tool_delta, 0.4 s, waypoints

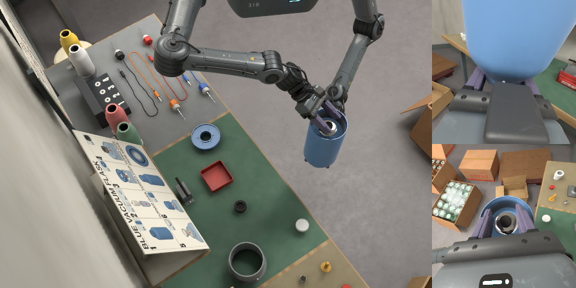R 251 1265 743, 65 63 -43, -55 -1 -84, 50. L 236 1525 738, -37 0 -93, -93 -2 37, 68. Camera 1627, -8 88 47, 100 9 0

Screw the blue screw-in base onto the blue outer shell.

R521525437494499510460 L501500500500500500491
